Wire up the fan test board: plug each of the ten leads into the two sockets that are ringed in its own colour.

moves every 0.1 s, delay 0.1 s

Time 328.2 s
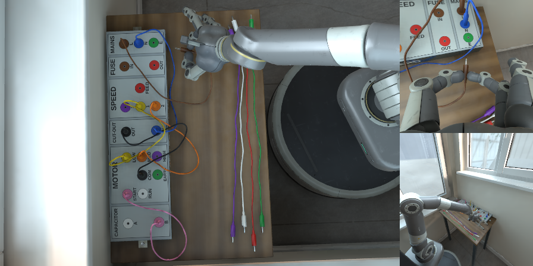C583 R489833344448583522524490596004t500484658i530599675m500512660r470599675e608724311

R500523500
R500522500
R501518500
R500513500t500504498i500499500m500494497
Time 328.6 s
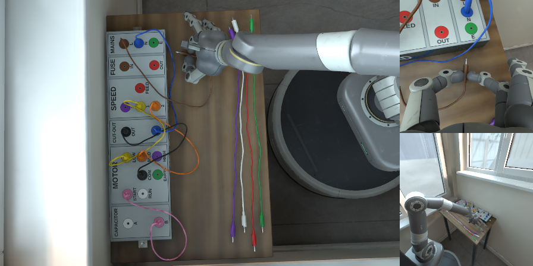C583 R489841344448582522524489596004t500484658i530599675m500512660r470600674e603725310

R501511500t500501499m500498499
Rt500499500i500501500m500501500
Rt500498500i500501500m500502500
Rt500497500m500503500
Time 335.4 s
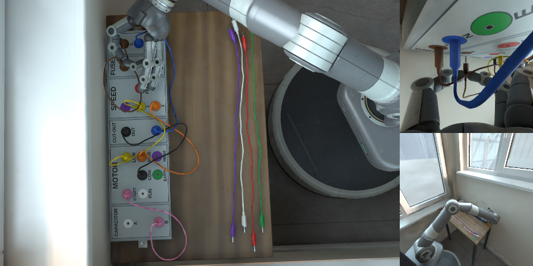C583 R446824335442543431574494433004t500484659i530594677m500512661r470594677e555753325

hold
hold
hold
R501500501m500485491
R502500501501500500500t500508495m500487492
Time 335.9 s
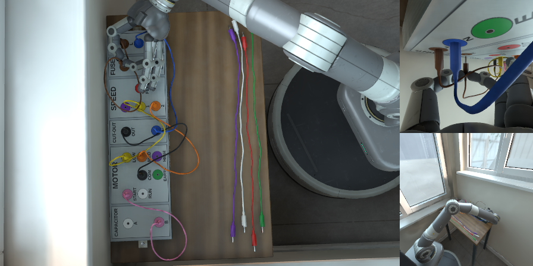C583 R446825335442543431574494433004t500484659i530595677m500512661r470594677e555753325

R502501500501500501500t500508496m500489494
R501501499501500501500t500507496
R500502500m500490494
R500503500
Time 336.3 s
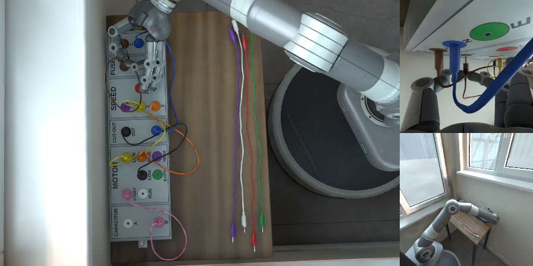C583 R447825335441543432574496433004t500484659i530595677m500512661r470594677e555753325

R500504500
R500503500m500490495
R500502500498500498500m500490494
R501501500497500497500m500489494
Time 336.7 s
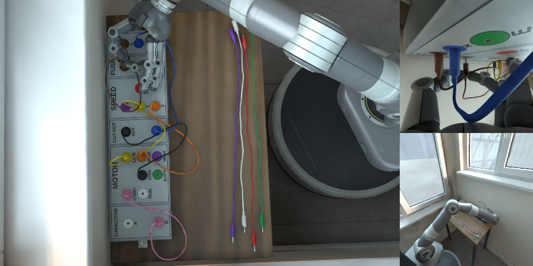C583 R447826335441543432574495433004t500484659i530595677m500512661r470594677e555753325

R501501500497500497500
R501501499497500497500t500508496m500488493
Rt500509495m500486492
Rt500510495m500485491
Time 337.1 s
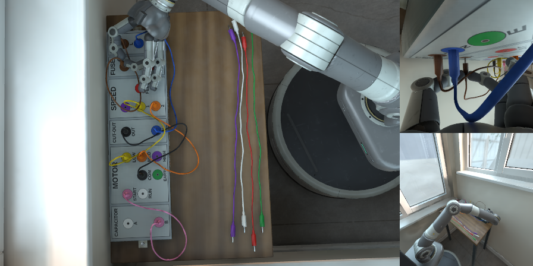C583 R447826336443543430574489433004t500484659i530595677m500512662r470594677e554754326

Rt500510494m500484490
hold
Rt500511494m500483489
Rt500512493m500481488
R501502499
R501503499
hold
R501504499
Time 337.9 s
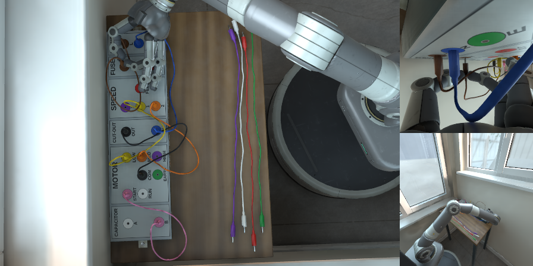C583 R447827336443543430574490434004t500484659i530595677m500512662r470594677e554754326

hold
R501505498
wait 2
R501504498
R501503498t500511494m500483489
R501502497t500510494m500484490
R502503497m500485491
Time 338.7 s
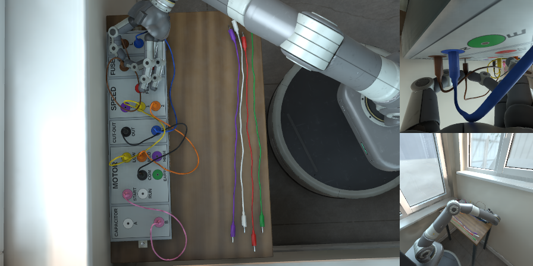C583 R447827336443543430574490433004t500484659i530595677m500512662r470594677e554755326

Rt500509495m500486491
R501504497
R501505497
R501506497
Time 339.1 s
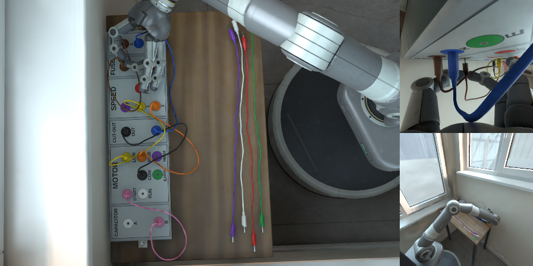C583 R447827336443543430574490433004t500485658i530595677m500512662r470594677e554754326

Rm500487492
hold
hold
R501502498500500497500
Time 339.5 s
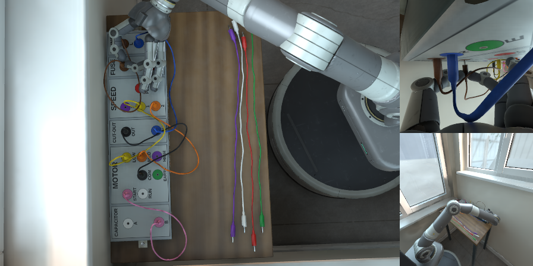C583 R447828335443543430574490434004t500485658i530595677m500512662r470594677e554755326

R502501499501500495500t500511494i500501499m500482488r500502499
R502501499502500495500t500512493m500481487r500501499
R502501499502500496500
R502501499i500499500
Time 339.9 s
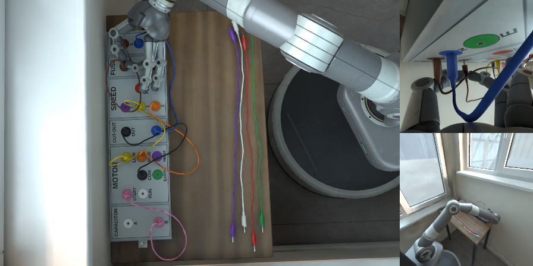C583 R447828335446548431574487434004t500485658i530595676m500512662r470595676e554754325

R502502498
Rm500480486
R502503499500501499500
R501503499
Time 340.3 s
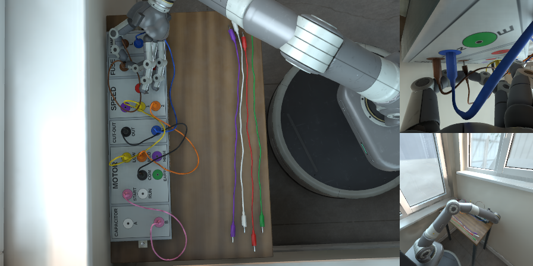C583 R448828335447549431574487434003t500486657i530594676m500512663r470595676e554754325

hold
hold
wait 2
R501502500
R500502500
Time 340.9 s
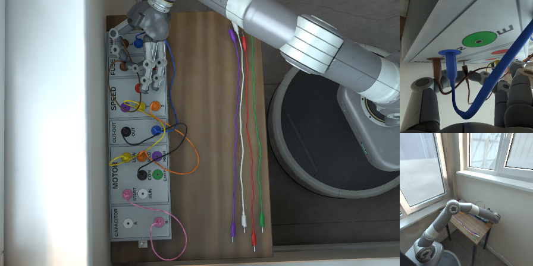C583 R448828335447549431573486434003t500486657i530594676m500512663r470595676e554755324

R500502501
R500502501
R499502501
R499503501
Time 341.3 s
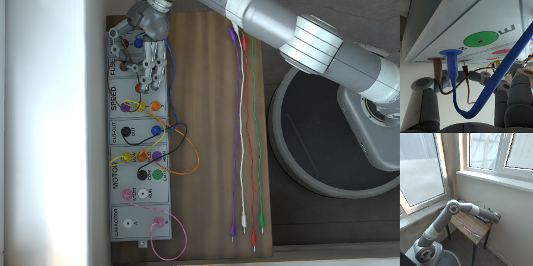C583 R447828336447549431573486433003t500486657i530594676m500513663r470595676e553755325

hold
R500502501
hold
hold
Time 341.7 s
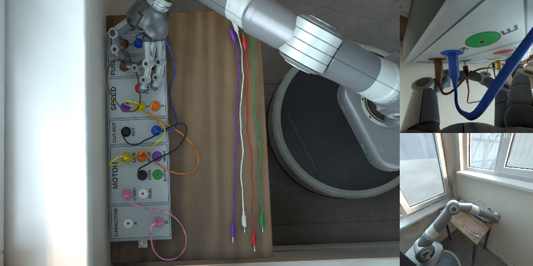C583 R447828336447549431573486433003t500486657i530594676m500513663r470595676e553755325

Rt500514492i500501500m500473480
R500501502500500499500t500515491m500472478
R500501502500500498500t500516491m500471478
R500502501
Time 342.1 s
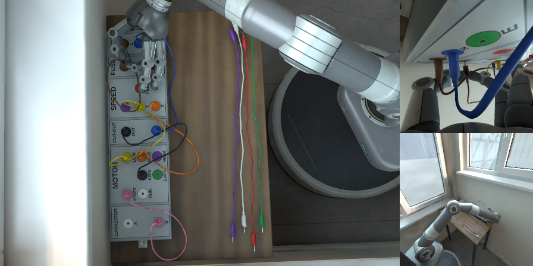C583 R447828336447550431573485433003t500487657i530595676m500513663r470595676e553755325

hold
R500503501
R500504501500500499500
R500505501
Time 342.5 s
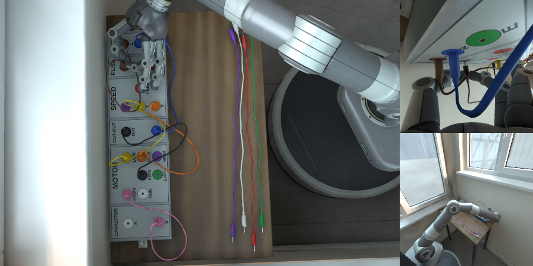C583 R447828336448550431573485433003t500487657i530595676m500513664r470595676e553756325

hold
hold
R500505501t500516490m500468475
R501506502t500517489m500467474
R501507502
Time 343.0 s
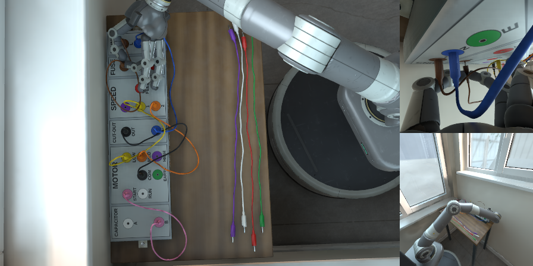C583 R447828336448550431573484434002t500488657i530595676m500514664r470595676e552756325

Rm500466473
R501508502
R501508502
hold
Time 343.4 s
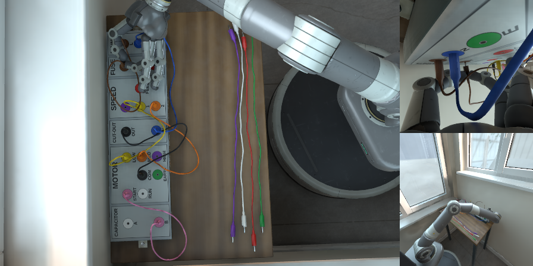C583 R447829336448550431573485434002t500489656i530595676m500514664r470595676e552756325

hold
hold
R500507502499501499500
R500507503498501498500
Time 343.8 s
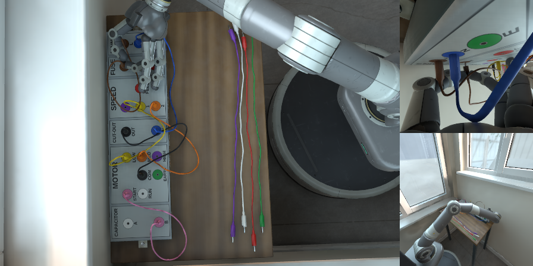C583 R447829336448551431574485434002t500489656i530595676m500514664r470595676e552756325

R500507503497501497500
R501507504497501497500
R501507504497501497500
R501507504497501497500
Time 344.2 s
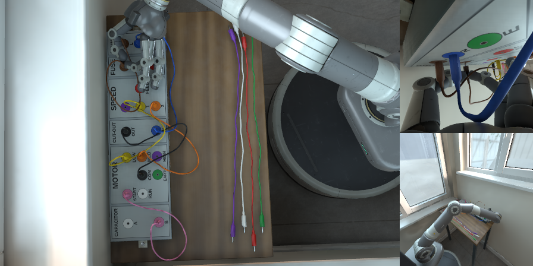C583 R447829336450550429573481435002t500489656i530595676m500514664r470595676e551757326

hold
hold
R502507503499502499500
hold
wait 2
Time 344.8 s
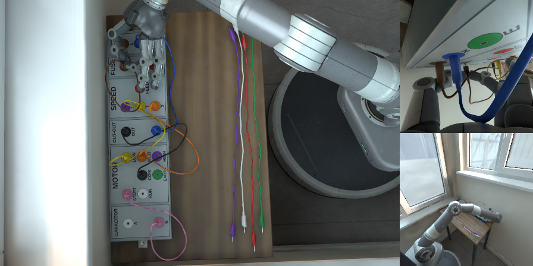C583 R447829336451550429573479435002t500489656i530595676m500514664r470595676e551758326

R502508504498502499500
R502509504497502499500
R502509504
hold
hold
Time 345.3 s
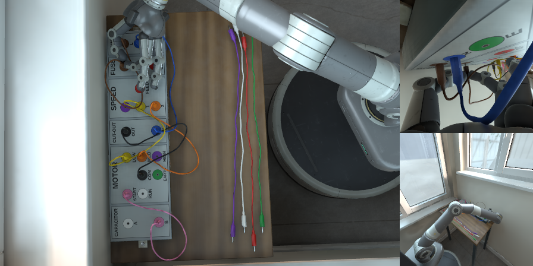C583 R446830336451549428573478435002t500489656i530595676m500514664r470595676e550759327

R502506503
R502504503
R502503502499502500500
R502502502
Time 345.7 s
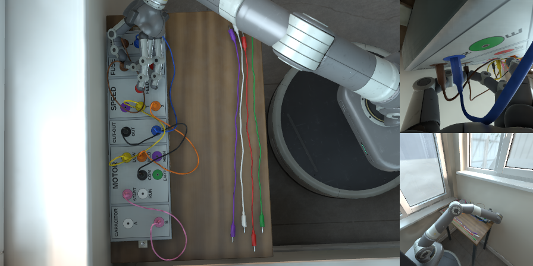C583 R446830336451549428573477436002t500489656i530595676m500514664r470595676e550759327

hold
R502501502
hold
hold
R500500500500500500500
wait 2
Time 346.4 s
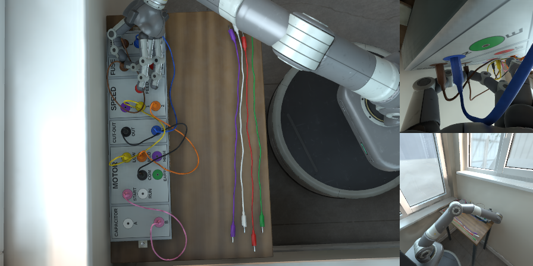C583 R446830336452550427574478436001t500489656i530595676m500514664r470595676e550759328

hold
R500500500500500500500
hold
hold
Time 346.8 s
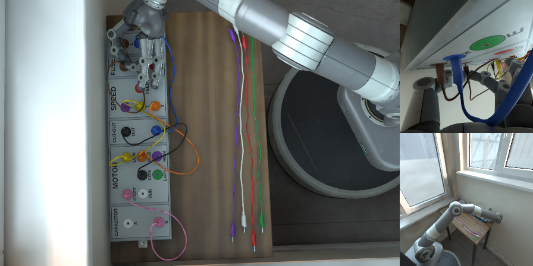C583 R446830336453550427574478436001t500489656i530595676m500514664r470595676e550759328

hold
Rt500516491m500466473
Rt500510495i500509496m500475481r500509496
Rt500499500i500520489m500491491r500517491
Rt500493502i500523486m500502495r500522487
Rt500492502i500520486m500503495
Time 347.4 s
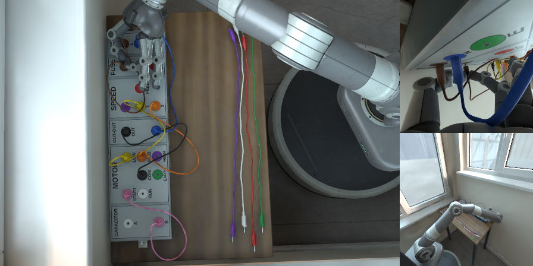C583 R446829336453550427574478437002t500489656i530603672m500514664r470602673e550759328

Rt500493502i500512490r500514489
Ri500507494r500510492
Rt500499500
R500499500501500500500i500505496m500500501
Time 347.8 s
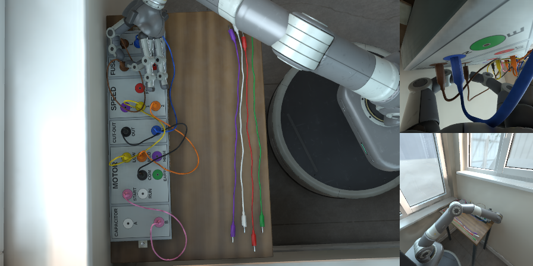C583 R446829336452549427574477436012t500481658i530621660m500517659r470622659e550759327

R500498499504502498500i500503497
R500496497508501495500
R500495495511498494500
R499495496511497494500
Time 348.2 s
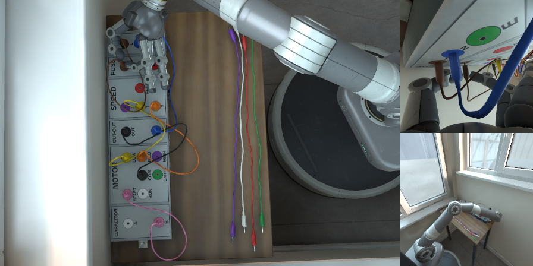C583 R446829335453555431572479434012t500481658i530624657m500517660r470625656e551757324

R498494495511498494500
R498494495510498495500
R499497497506498497500
hold
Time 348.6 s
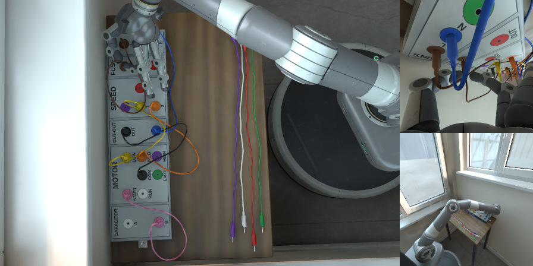C583 R446827334461570440573484434012t500481658i530625657m500517660r470625657e551756319

hold
hold
Rt500505500m500495500
R500500499
